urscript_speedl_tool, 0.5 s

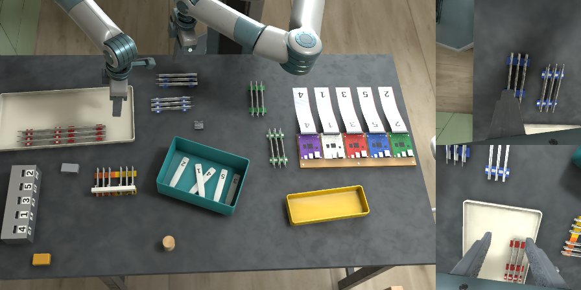R -241 1231 731, -17 99 -1, 11 1 -99, 64. L -65 1249 915, -17 98 -5, 30 0 -95, 0. Base. Camera 1349, 5 90 44, 100 -6 0

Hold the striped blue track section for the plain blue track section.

speedl(in_tool([-0.001, 0.001, -0.001, -0.01, -0.01, 0.00]), a=5) # right
rq_move(128) # right
speedl(in_tool([-0.023, 0.037, 0.066, 0.07, 0.00, 0.46]), a=5) # left
rq_move(146) # left
set_base([0.000, 0.000, 0.000])
